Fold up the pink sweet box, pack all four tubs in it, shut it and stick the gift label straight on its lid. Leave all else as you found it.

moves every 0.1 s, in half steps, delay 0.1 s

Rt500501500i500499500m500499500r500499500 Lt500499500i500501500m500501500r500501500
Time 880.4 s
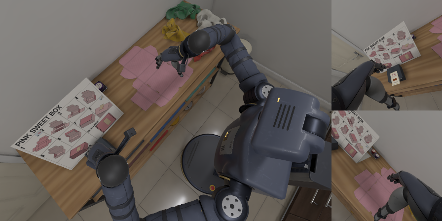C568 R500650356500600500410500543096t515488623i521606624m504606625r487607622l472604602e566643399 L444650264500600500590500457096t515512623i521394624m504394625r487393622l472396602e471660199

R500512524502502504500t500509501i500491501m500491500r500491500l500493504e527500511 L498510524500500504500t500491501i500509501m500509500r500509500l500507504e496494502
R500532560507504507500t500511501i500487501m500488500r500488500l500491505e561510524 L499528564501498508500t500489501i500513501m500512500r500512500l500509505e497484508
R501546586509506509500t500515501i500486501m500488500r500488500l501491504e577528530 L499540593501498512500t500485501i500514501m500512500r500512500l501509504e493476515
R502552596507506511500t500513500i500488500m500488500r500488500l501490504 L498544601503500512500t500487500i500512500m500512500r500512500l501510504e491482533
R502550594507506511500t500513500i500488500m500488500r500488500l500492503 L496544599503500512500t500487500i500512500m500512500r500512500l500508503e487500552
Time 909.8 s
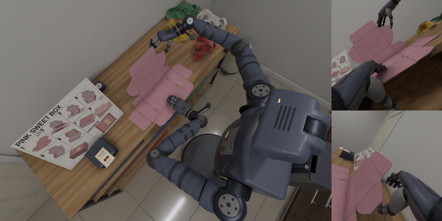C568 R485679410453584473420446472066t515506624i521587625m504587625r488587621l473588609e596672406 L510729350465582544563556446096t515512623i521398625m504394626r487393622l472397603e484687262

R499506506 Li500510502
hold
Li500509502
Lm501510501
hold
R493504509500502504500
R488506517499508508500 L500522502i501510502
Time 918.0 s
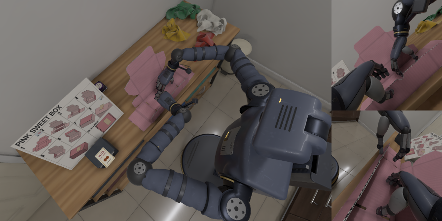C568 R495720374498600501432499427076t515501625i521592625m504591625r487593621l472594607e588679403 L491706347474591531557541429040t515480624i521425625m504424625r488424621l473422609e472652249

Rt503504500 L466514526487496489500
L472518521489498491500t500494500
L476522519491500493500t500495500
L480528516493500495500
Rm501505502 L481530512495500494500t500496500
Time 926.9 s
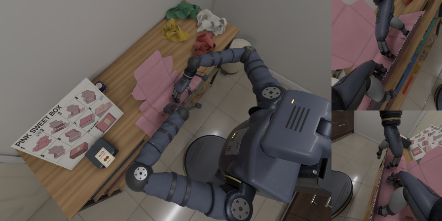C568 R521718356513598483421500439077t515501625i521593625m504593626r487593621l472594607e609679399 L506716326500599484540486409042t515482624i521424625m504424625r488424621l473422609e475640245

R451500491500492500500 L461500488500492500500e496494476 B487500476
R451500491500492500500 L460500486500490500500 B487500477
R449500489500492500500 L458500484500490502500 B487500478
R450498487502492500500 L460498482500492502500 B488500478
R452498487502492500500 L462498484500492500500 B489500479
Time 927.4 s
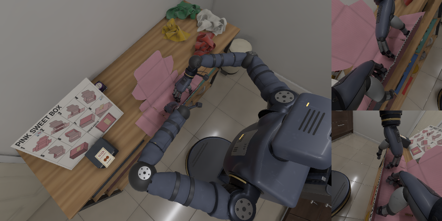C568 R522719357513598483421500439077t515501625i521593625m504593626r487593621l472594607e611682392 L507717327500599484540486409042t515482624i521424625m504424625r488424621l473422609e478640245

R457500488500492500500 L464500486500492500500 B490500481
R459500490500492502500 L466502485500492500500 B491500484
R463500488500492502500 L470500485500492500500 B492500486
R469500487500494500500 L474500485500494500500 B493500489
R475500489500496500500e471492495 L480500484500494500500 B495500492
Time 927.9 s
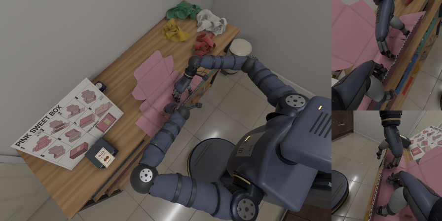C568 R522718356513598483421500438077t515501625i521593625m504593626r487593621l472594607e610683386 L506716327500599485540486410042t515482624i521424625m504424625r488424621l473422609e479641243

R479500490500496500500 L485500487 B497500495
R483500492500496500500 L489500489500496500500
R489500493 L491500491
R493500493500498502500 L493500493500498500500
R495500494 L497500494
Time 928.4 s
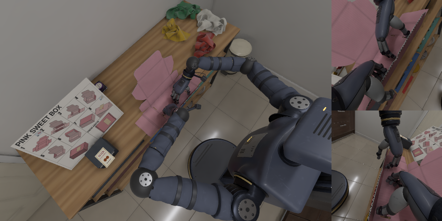C568 R519718354513598483422500437077t515501625i521593625m504593626r487593621l472594607e608682384 L505716324501599485542486411042t515482624i521424625m504424625r488424621l473422609e479641240

hold
hold
hold
Le498512498
Le491546493
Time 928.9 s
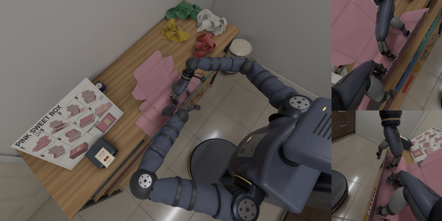C568 R519718353513598484423499436077t515501625i521593625m504593626r487593621l472594607e607682383 L504716323501599485543486411042t515482624i521424625m504424625r488424621l473422609e479641239

Le489572489
Le491584489
Re498498500 Le495584490
Le501584494
Le506580497
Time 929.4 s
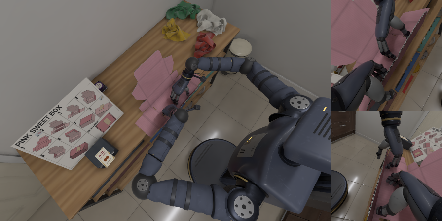C568 R519719353513598484423499436077t515501625i521593625m504593626r487593621l472594607e607682384 L504716323501599485543486411042t515482624i521424625m504424625r488424621l473422609e477658237

Le510578499
Le517582504
Le521584504
Le527582509
Le531580511
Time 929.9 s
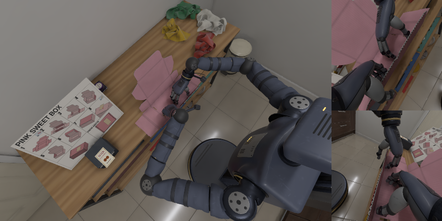C568 R519718353513598484423499436077t515501625i521593625m504593626r487593621l472594607e607682384 L504716323501599485543486411042t515482624i521424625m504424625r488424621l473422609e480680237

Le536576514
L502500502e542576518
Le546572521
L500500500e538554516
Le519526508
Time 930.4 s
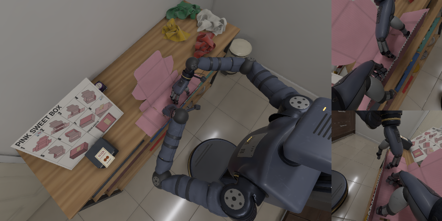C568 R519718353513598484423499436077t515501625i521593625m504593626r487593621l472594607e607682384 L505717323501599485543486411042t515482624i521424625m504424625r488424621l473422609e490700240

hold
hold
hold
Re497518492
Re492540483
Re490548477
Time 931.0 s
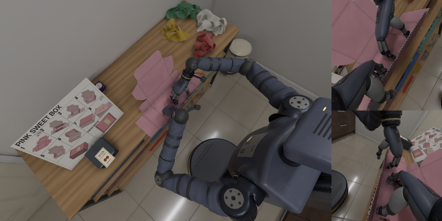C568 R519718353512598484423499436077t515501625i521593625m504593626r487593621l472594607e607684383 L504716323501599485543486411042t515482624i521424625m504424625r488424621l473422609e492704242

Re487548475
Re485546473
R500500498e483546470
Re480544466
Re483534472
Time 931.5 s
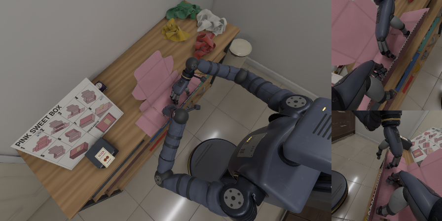C568 R519718353512598483423499436077t515501625i521593625m504593626r487593621l472594607e604696376 L504716323501599485543486411042t515482624i521424625m504424625r488424621l473422609e492704242

hold
hold
hold
R493458511t500493500i500507500m500507500r500507500l500505498 L496456502t500509500i500491500m500491500r500491500l500491500
R488416523 L493414507500502500500e469434527
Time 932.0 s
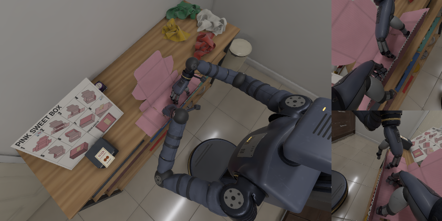C568 R519718353513598483423499436077t515501625i521593625m504593626r487593621l472594607e602701373 L504716323501599484543485411042t515482624i521424625m504424625r488424621l473422609e492704242

R509402529500504502500i500505500l500505498 L493406511502510500500e456410519
R541418530502510504500 L491428513502520500500e458414502
R571448523503522508500 L490456519504528498500e471440493
R588476511505530510500 L489480525504534496500e485470493
R595496502505534512500 L487496527506538495500
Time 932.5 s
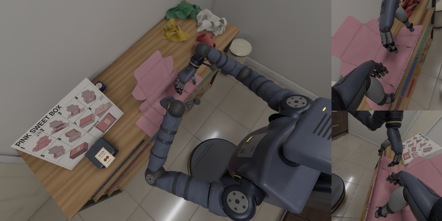C568 R527698360506599484416497446090t515494625i521599625m504600626r487600621l472600605e606693378 L502697327499599487528487405060t515490624i521416625m504416625r488415621l473413609e484685245

R593502501505536512500 L485500528506538497500
R590502499503536512500 L485504526506536497500
R590504499505536512500e627512487 L485502526506536497500
R588508499505536512500e631506479 L485504526506538497500e510510515
R580516498503536512500e632498470 L485504528506538497500
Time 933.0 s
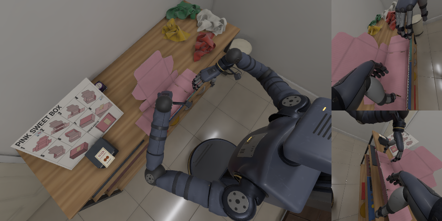C568 R551698361490599490404488476090t515494625i521599625m504600626r487600621l472600605e639699379 L498698335498600491493491401060t515490624i521416625m504416625r488415621l473413609e483685245

R562540494499534510500e620504456 L485510528506538497500
R541566492497534508500e601520441 L483510528506536497500
R519590488495530509500 L483514526506536497500
R501600486497526508500 L483516528506538497500
R488592485507524507500 L483526528506538497500
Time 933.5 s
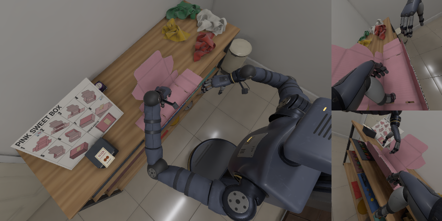C568 R563714359478597494403478506090t515494625i521599625m504600626r487600621l472600605e668703366 L493700342499600497459497409060t515490624i521416625m504416625r488415621l473413609e486685251

R486570485517520504500 L485542526504534498500
R491536489514512503500 L487570515502522500500
L495590507
R500502500 L500578502
L500550500
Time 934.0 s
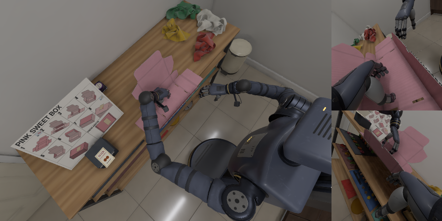C568 R560726357474597504405474516090t515494625i521599625m504600626r487600621l472600605e670714354 L491717347500600499441499419060t515490624i521416625m504416625r488415621l473413609e489689256

L500534500502500500500
L500534498
L498536498i499499500
L498536498496500500500t501500501
hold
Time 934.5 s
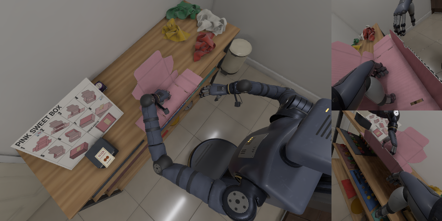C568 R561726356474597504405474516090t515494625i521599625m504600626r487600621l472600605e671714354 L491720347500600502441501419060t514491624i521417625m504416625r488415621l473413609e491692256

Li500497501
Lt501499501m500498501
Lt502499501
R494502505
R495502507 Lt502499501i500496500
Lm500498501
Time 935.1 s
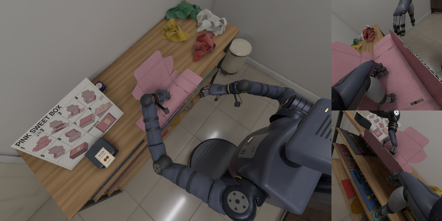C568 R561726356474597504405474516090t515494625i521599625m504600626r487600621l472600605e670714354 L491720347499600501441501419060t514491625i521418625m504416625r488415621l473413609e491692256

Li500495500
Lt502499500
hold
R485500514 Li500494500
R469494531
R460488546500498498500 Lt503499500
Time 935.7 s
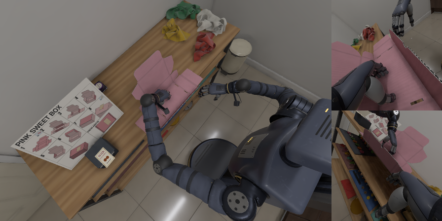C568 R559725358475597504405474516090t515494625i521599625m504600626r487600621l472600605e669714355 L491720347499600501441501419060t514491624i521417625m504416625r488415621l473413609e491692256

R459486552500496498500 Li500494500
R462484556500490496500
R459486554497486492500e448484543
R459486552499482488500m499500499e438484545 Li500494500
R456488543499476486500m499501499e436482541 Lm499498501
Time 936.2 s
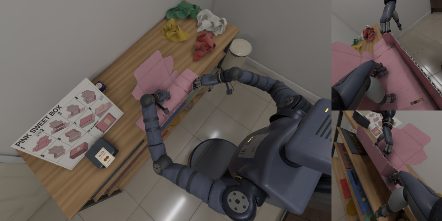C568 R549721371479598502403479508090t515494625i521599625m505599626r488600621l472600605e657711365 L491720347499600502441501419060t515491624i521416625m504416625r488415621l473413609e491692256

R457488533501472486500 Lt503498501i500494500
R460488520501470488500
R463490508501470488500m500502500
R462490500501468486500 Lm499498501
R461492492503466488500m500502500 Li500498500
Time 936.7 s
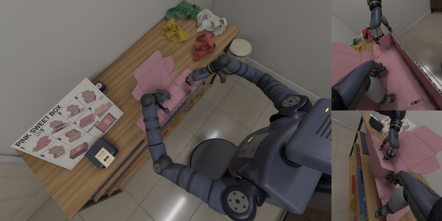C568 R540718376491600499402491481090t515494625i521599625m504599625r488600621l472600605e640706374 L491720347499600501441500419062t515491624i521413625m504416625r488415621l473413609e491692256

R462492484503466490500m500501500
R465496471503468492500m500499500 Li500499500
R468502459501468494500m500499500
R475508456501474494500i501502500 Li501500500
R490512459500484496500 Lt504498500
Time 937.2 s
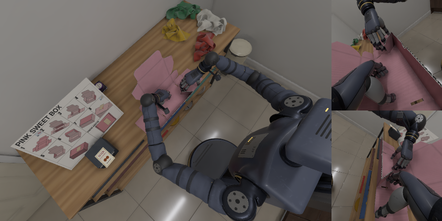C568 R532716368499600500412499453090t515494625i521598626m504599625r488600621l472600605e623703377 L491720347499600501441500420062t515491624i521413625m504416625r488415621l473413609e491692256

R497512470500492500500 Li501501501
Ri500502499 Lt504497501
R498504500i500501499 Lt504497501i500502501
Lm499497501
R491486511496500502500 Lt501495500i500501500m500500501
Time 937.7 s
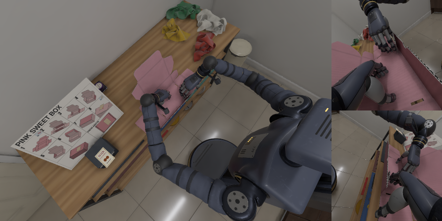C568 R532717363500600501415500448091t515494625i521600625m504599625r488600621l472600605e621704376 L491720348499600501441501419062t515491625i521414626m504416625r488415621l473413609e491692256

R481456526495502507500 Lt501489500i500504500m500502500
R481432534495504509500 Lt501482498i500508499m500505499
R497424528495508507500i500499501 Lt501479497i500509499
R515440531495514507500 Lt501480498
R524470542495522511500 Lt501485499m500501500
